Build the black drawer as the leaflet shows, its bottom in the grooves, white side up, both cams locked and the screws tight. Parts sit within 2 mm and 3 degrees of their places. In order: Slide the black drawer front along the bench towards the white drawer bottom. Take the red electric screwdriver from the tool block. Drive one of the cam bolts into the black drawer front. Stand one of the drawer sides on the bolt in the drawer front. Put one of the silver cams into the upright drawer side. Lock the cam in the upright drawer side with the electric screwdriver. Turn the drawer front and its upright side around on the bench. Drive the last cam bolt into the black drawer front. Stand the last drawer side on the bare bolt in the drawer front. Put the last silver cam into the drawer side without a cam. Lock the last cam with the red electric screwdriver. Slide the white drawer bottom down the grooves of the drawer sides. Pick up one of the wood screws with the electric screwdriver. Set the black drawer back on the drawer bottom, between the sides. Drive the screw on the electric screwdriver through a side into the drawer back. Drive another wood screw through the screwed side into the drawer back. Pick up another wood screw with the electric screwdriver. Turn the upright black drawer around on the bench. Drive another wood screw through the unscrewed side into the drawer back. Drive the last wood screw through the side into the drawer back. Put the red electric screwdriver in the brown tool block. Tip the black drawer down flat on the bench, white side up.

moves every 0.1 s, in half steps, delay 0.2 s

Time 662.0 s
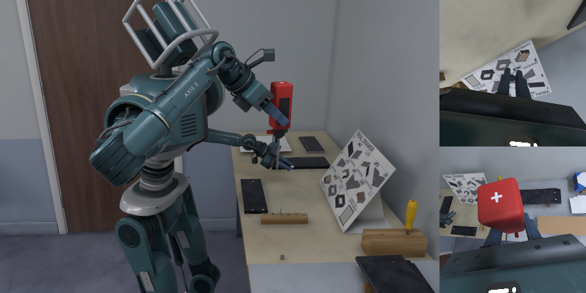C521 R535563477568571518525500403042e449564425 L574673654586551496537443574012e451629656

L455510613523474491500e473510465
L452506612523476491500e479512466
L449502612523476491500e483514465
L445500610526476492500
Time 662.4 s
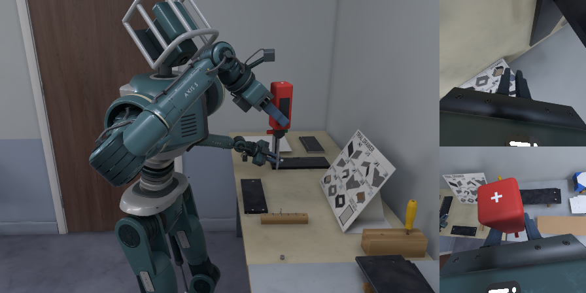C521 R535563477568571518525500403042e449564425 L565675678588543519519430569012e445631649

L446500604526476492500
L453508599523478494500
L471518587519482496500
L501532560512488496500
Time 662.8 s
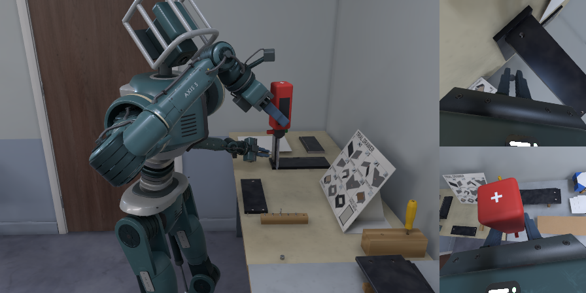C521 R535563477568571518525500403042e449564425 L553676701585533541504418557012e444633645

L521540534
L520528515
L510512503
hold
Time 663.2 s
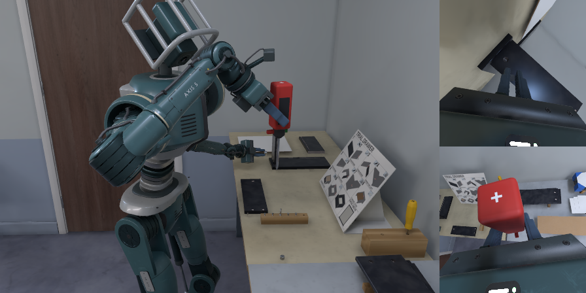C521 R535563477568571518525500403042e449564425 L554683712583528549498414551012e451635649

hold
hold
L506518513
L513534525500498500500
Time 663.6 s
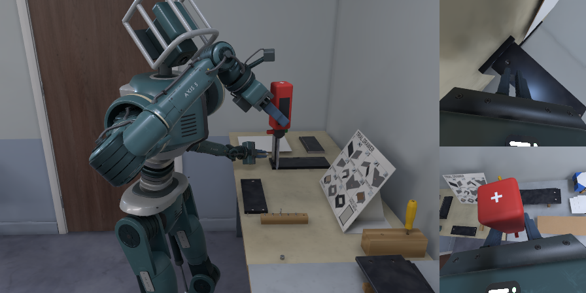C521 R535563477568571518525500403042e449564425 L555683712583528549498414551012e452635649

L518542529
L518538526
L518524519
L520514511
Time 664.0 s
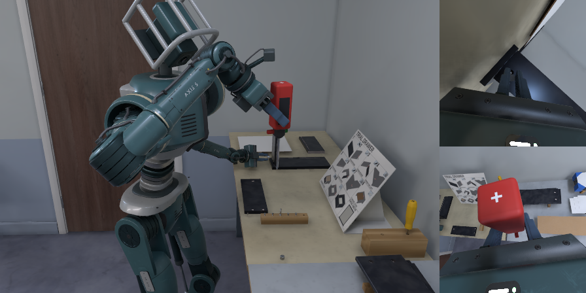C521 R535563477568571518525500403042e449564425 L558691717582528550498414551012e460634654

L518512505
L516510501
L513508501
L513506501
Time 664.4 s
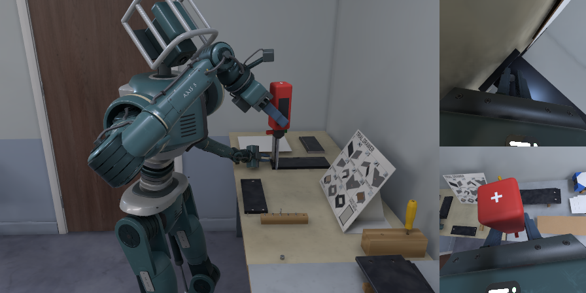C521 R534563477569571518525500403042e449564425 L560692719581532549501415553012e463634656

hold
L510506500
hold
L509508499
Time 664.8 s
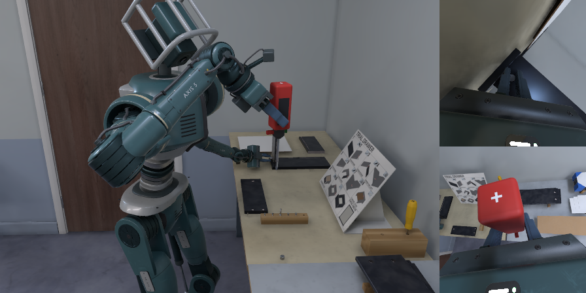C521 R534563477569571518525500403042e449564425 L561692719581531549501415552012e464634657

hold
L507510500
L508510501
L508508501
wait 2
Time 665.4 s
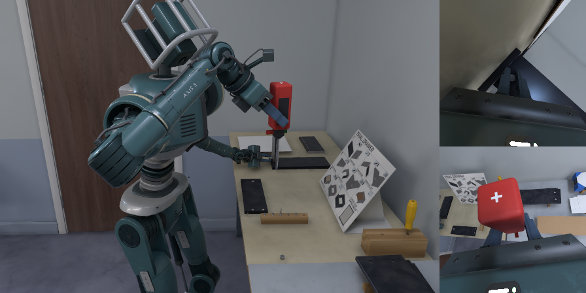C521 R534563476569571518525500403042e449564425 L561692719581532549502415552012e465634657

L510508500
hold
L507512500
L507514500
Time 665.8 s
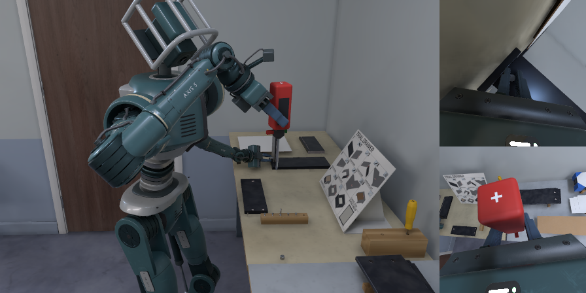C521 R534563476569571518525500403042e449564425 L562692719582531549501415552012e465634657

hold
hold
hold
L504510499
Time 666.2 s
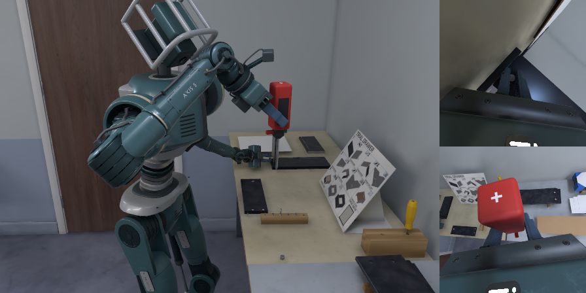C521 R534563476569571518525500403042e449564425 L562692719581532549502415553012e465634657

L503506500
hold
hold
hold
L504508499503498493516
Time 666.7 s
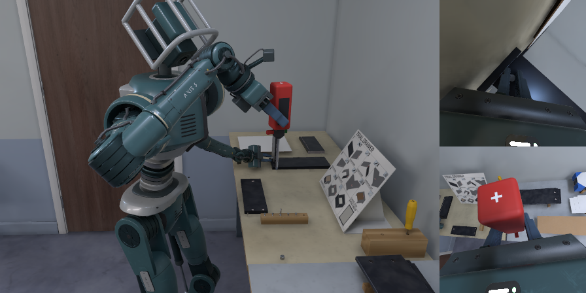C521 R534563477569571518525500403042e449564425 L562692719582531549501415552012e465634657

hold
hold
L502510499
hold
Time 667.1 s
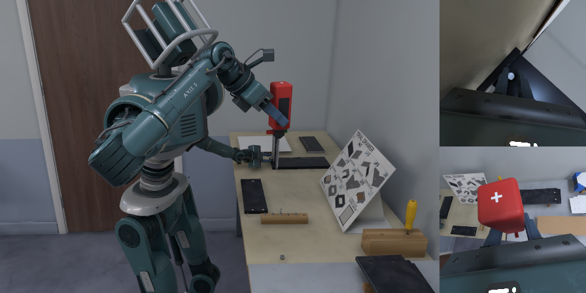C521 R534563477569571518525500403042e449564425 L562691719582530549500415552027e465634656

hold
L502506499502500499500
L500500497500500500500
L501498494
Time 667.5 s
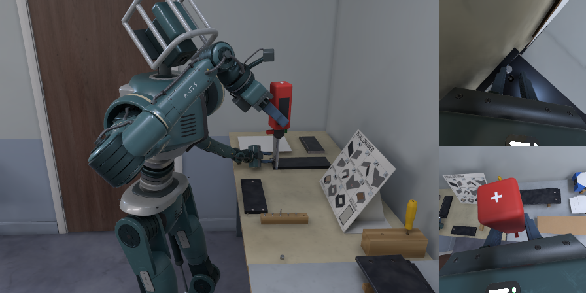C521 R534563477569571518525500403042e449564425 L562691719582530549500414552027e465634656

L500498490
L495496486
L488496489
L481494494
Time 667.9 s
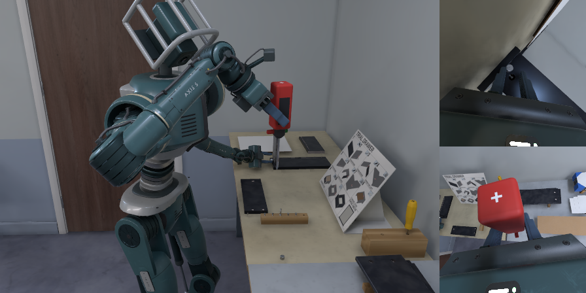C521 R535563477568571518525500403042e449564425 L562691717582530549499415552028e464635655

L478492496
L473490497
L473488497
L482492498
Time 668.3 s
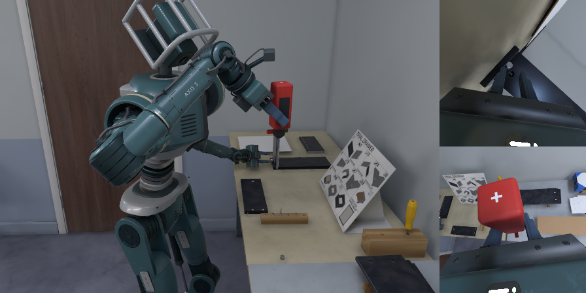C521 R535563477568571518525500403042e449564425 L558689716582529550499414552028e458634653

hold
hold
L500500500
hold
hold
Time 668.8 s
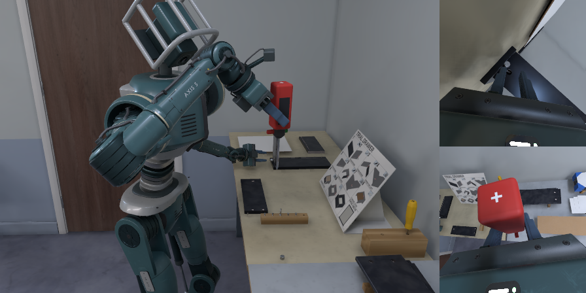C521 R535563477568571518525500403042e449564425 L555688716582529550499415552028e456634653

L500468500
L500436500
L500420500
L499422498
L502422499e480500485
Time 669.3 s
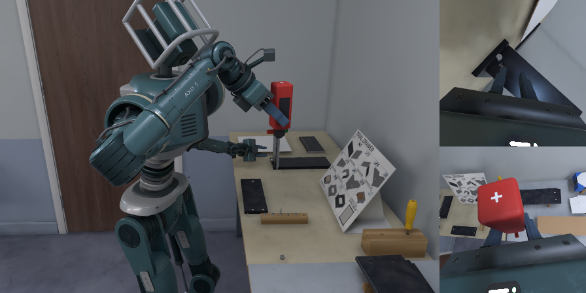C521 R535563477568571518525500403042e449564425 L555678716582529550499415552028e451633650

L502426499e484498492
L500452500e492498496
Le498500497
hold
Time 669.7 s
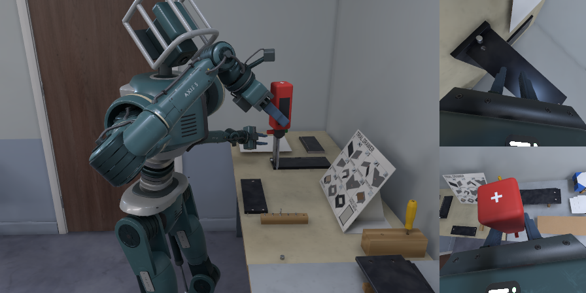C521 R535563477568571518525500403042e449564425 L555663716582530550499415552028e448633648

hold
L500500500
hold
R500502500 L500504500
R500516500e500516500 L500516500e500516500
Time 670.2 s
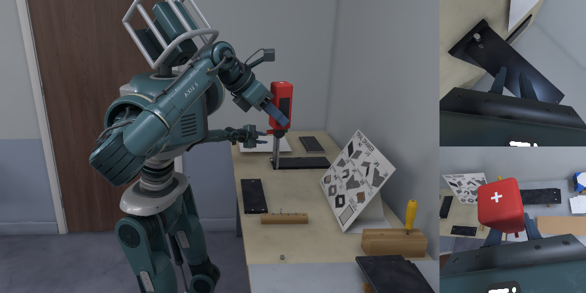C521 R535563477568571518525500403042e449564425 L555663716582529550499415552028e448633648

R498532501e500534500 L500532500e500534500
R498546501e500544500 L500546500e501544502
R500550500e497546500 L500552500e501544502
R500548500e497546500 L498552501e501544502
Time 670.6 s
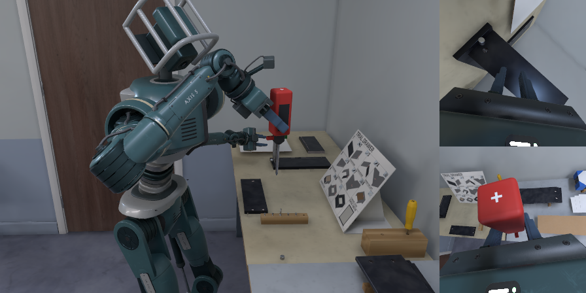C521 R535570477568571518525500403042e449570425 L555670716582529550499415552028e448639648

R500544500e500544500 L498548501e500544500
R498540501e500542500 L500542500e500544500
R498534501e503540500 L502536499e500542500
R500524500e506534501 L500526500e499540498
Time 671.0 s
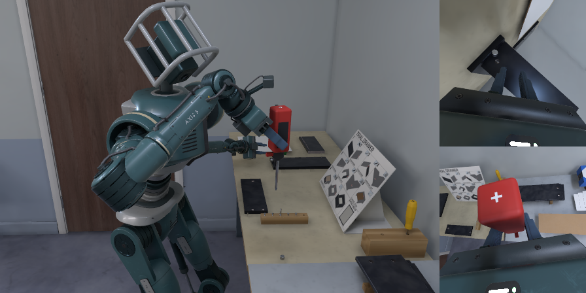C521 R535580477568571518525500403042e449580425 L555680716582529550499415552028e448649648

R500510500 Le499522498
hold
hold
hold
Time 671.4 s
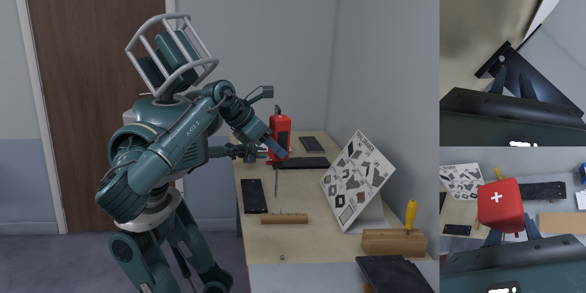C521 R535583477568571518525500403042e449584425 L555683716582529550499415552028e448654648

hold
hold
Le506510491
Le511520480
L498502501e516526471
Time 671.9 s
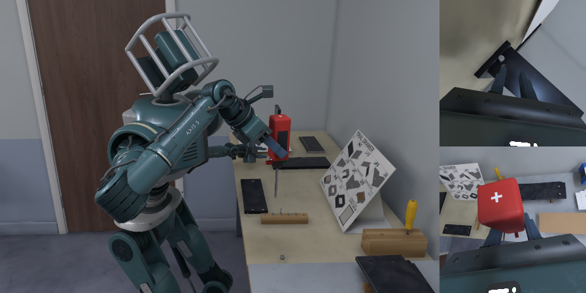C521 R535583477568571518525500403042e449584425 L555683716582529550499415552028e448654647

L500500503501500502500e521528468
L498502501e528532463
Le533536457
L498500501e543536453
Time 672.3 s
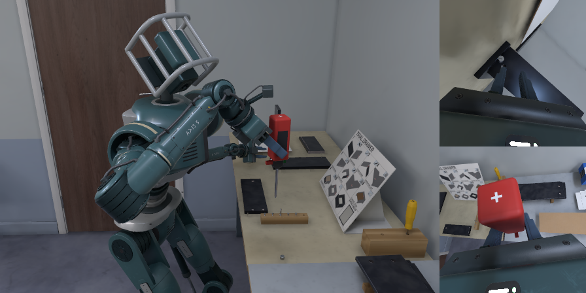C521 R535583477568571518525500403042e449584425 L555683716582530549500414552028e453660641

L500474500508504501500e528522470
L501434502521510505500e500498503
L501408502529516506500
L504402502532518507500
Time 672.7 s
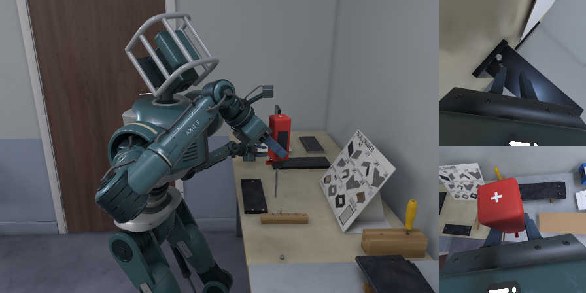C521 R535583477568571518525500403042e449584425 L555677716583528548503411546028e458664635

L506410501530518508500
L504416499531518510500
L503422500533518509500
L503430500532520507500
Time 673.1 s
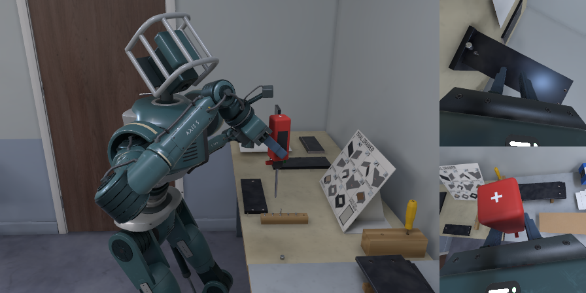C521 R535583477568571518525500403042e449584425 L556658717588522543513404523028e452658644

L503438500529518506500
L503444500530518508500
L503452500532518507500e491472529
L501458502532518507500e497478524
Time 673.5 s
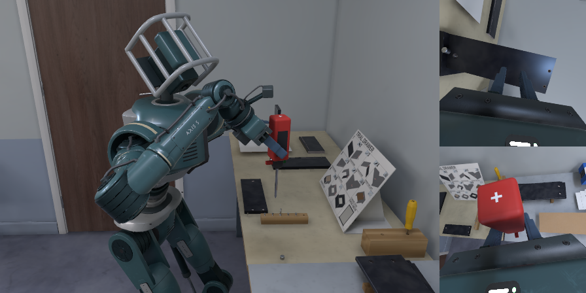C521 R535583477568571518525500403042e449584425 L556644717592518535520402499028e447649653

L501464502532518507500
L501470502532518507500
L501478502530516508500
L500484503530516508500
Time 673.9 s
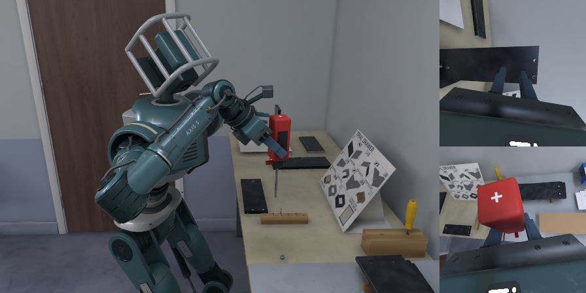C521 R535583477568571518525500403042e449584425 L556636717595516527523406473028e447645657

L501490502533518509500
L500498503532518507500
L501506502532518507500
L500512503530518508500
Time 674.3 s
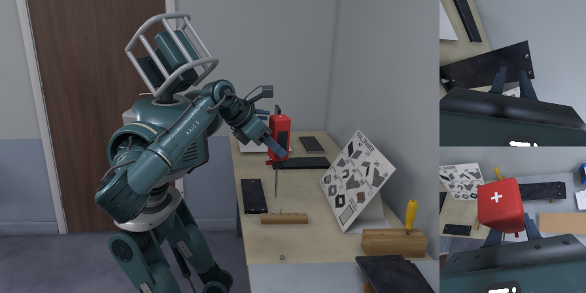C521 R535583477568571518525500403042e449584425 L556634718597516518523417450028e449645659

L500516503531518510500
L500524503533516509500
L500532503532516507500
L500538503530518508500
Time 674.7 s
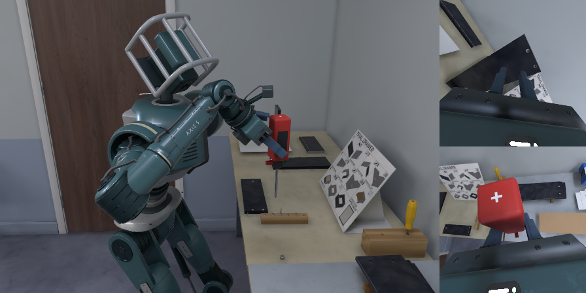C521 R535583477568571518525500403042e449584425 L556637718598519509520432429028e452646660

L500544503531518510500
L500550503531518510500e511498505
L499558506530518508500e512500504
L497564507532518507500
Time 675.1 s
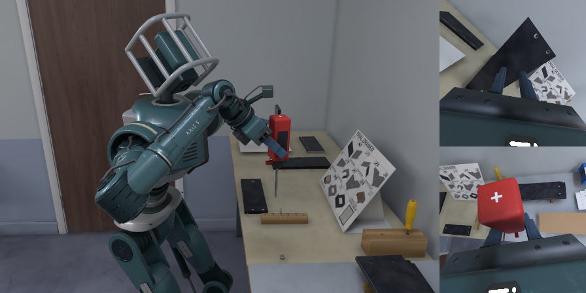C521 R535583477568571518525500403042e449584425 L556646719597523501513451414028e456646661

L498572504532516507500
L498578504531516510500
L496584505531516510500
L497588507531518510500
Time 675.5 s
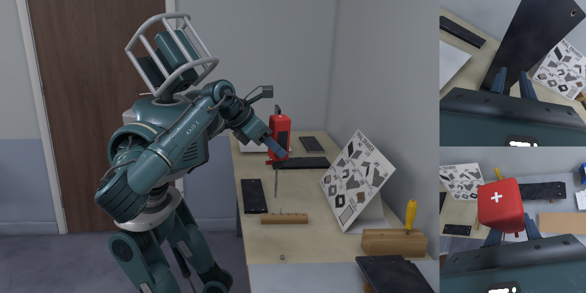C521 R535583477568571518525500403042e449584425 L556661719596529495503473404028e460648661

L497596507531518510500
L497600507530516508500
L498576504523512505500
L498536501
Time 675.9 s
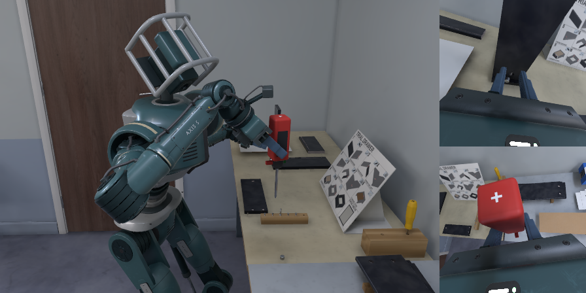C521 R535583477568571518525500403042e449584425 L556681720593536490491495401028e467650662

L498508501504502502500
hold
hold
L503502500500498500500
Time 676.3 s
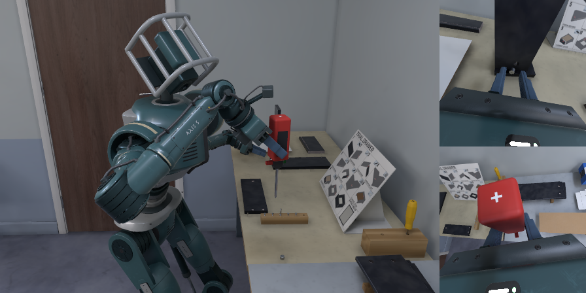C521 R535583477568571518525500403042e449584425 L555686720592538489488500401028e469650662

L512508499500488500500
L521516495500478500497
L524520493500476500500
L524516495500480497500
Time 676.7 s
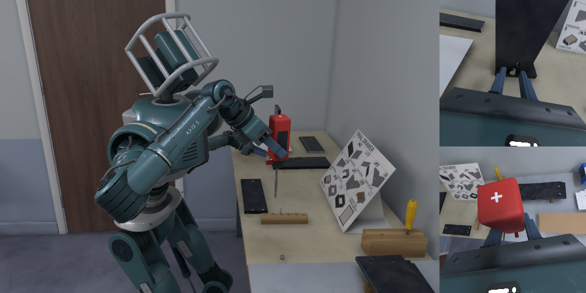C521 R535583477568571518525500403042e449584425 L558688720592538496496500400025e468652659

L519514499499488498500
L514512500500496500500
L511508502
L508508501
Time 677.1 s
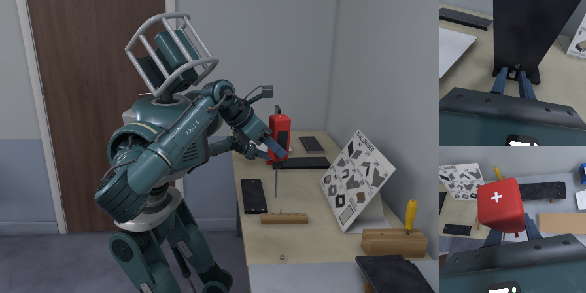C521 R535583477568571518525500403042e449584425 L562691719592538505505500400025e469655656

L506504501
hold
hold
hold
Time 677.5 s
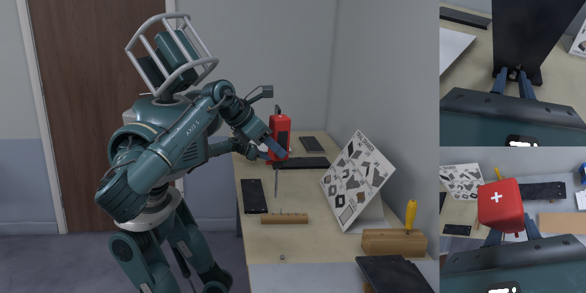C521 R535583477568571518525500403042e449584425 L563692719592538505505501400025e470655656

L502502499500514500500
L503502498498526501497
L503500498498532501500
L500500497500532500500
L500500497500520500500
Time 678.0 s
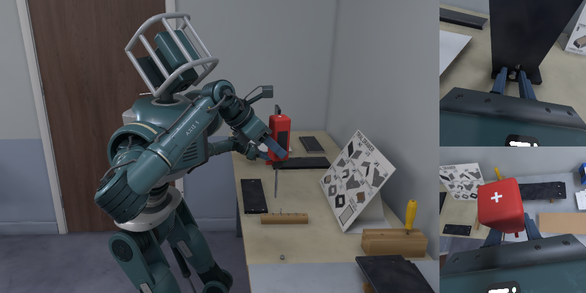C521 R535583477568571518525500403042e449584425 L564692719592538494493500400022e476651662

hold
L500500500
L498500501500500500478
hold
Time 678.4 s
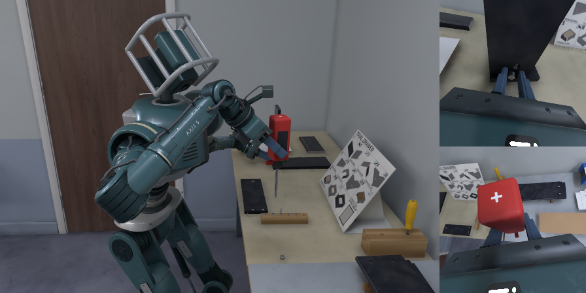C521 R535583477568571518525500403042e449584425 L564692719591538483481500402022e480648665

hold
hold
hold
hold
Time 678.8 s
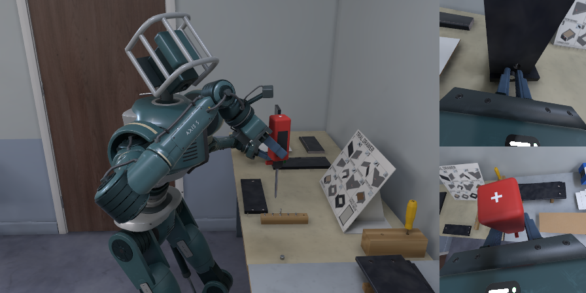C521 R535583477568571518525500403042e449584425 L564692719591538482481500402012e480648665

L496496501
L490488502
L479478505
L473470504e470502496
L471468504e469502495
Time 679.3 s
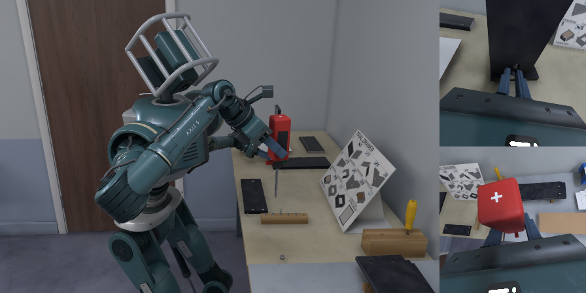C521 R535583477568571518525500403042e449584425 L561690719591538483481500402012e477648665

L473470504
L482480503
L492492503
hold
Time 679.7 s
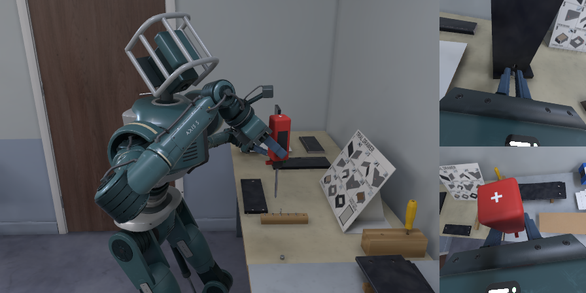C521 R535583477568571518525500403042e449584425 L556684720591538483481500402012e471647665

hold
L500500500
hold
L499500498498498501500
L498502494492490506500
L499502491483480510500
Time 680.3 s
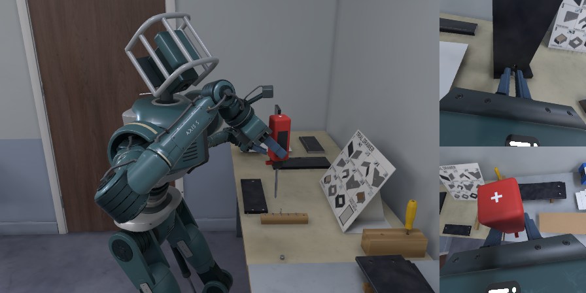C521 R535583477568571518525500403042e449584425 L556683720591538483481500402012e471648665

L499502488476474512500
L498502487475472513500
L496502488476474515500
L496502488476474512500
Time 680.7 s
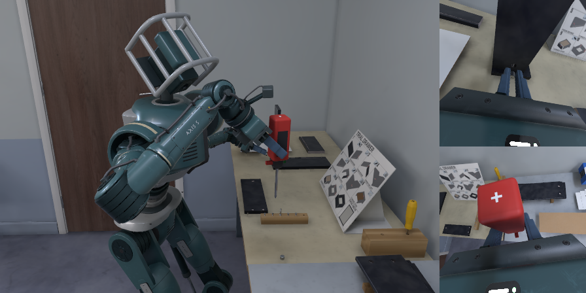C521 R535583477568571518525500403042e449584425 L556684718590543491497486401012e464649661

L498502487476474512500
L498504487475472513500e474494494
L498504487475474513500e477492499
L498504487475474513500e478488503
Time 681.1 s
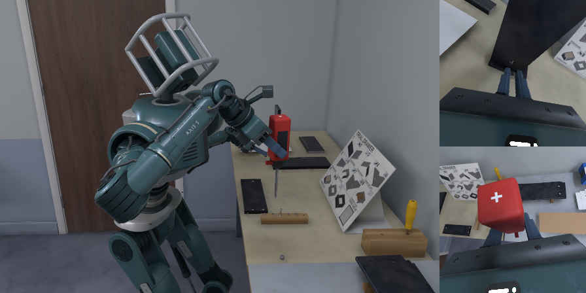C521 R535583477568571518525500403042e449584425 L555684716586551500518470406012e457648660

L495504486476474515500e480484507
L495502486476474515500
L497502485475474513500
L497504485476474512500
